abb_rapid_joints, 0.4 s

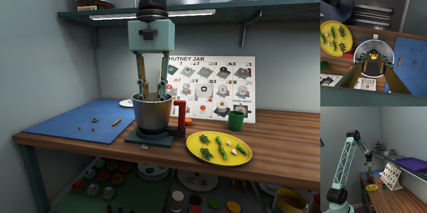R joints 17 30 105 0 44 -129, 727 -213 114, 0 0 -100, 93 38 0, 34. Torso joints 31. Camera 416 180 266, 55 -78 -30, -81 -58 1
MoveAbsJ [17.0,30.3,105.4,-0.1,44.1,-128.9], vmax, fine, tool0;
g_MoveTo 33.6;
Set_torso [31.5];

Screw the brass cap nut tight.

MoveAbsJ [17.0,30.3,105.5,-0.1,43.9,-128.9], vmax, fine, tool0;
g_MoveTo 15.6;
